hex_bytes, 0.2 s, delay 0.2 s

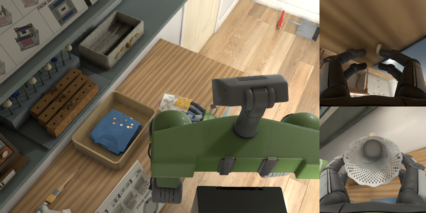R 170 1407 1089, -93 -14 33, 25 40 88, 112, tips 18 -64 147, 18 64 147, -18 64 147, -18 -62 147. L 159 1594 922, 33 94 6, -18 0 98, 26, tips 18 21 131, 18 -21 130, -18 -21 130, -18 21 131. Base. Camera 1606, 2 78 62, 100 -3 0

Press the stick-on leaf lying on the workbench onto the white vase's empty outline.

8008008008008008003B18008008008008008008008008008008008007F48127D8800800800CB3800800800800800800800800800800800800800800800
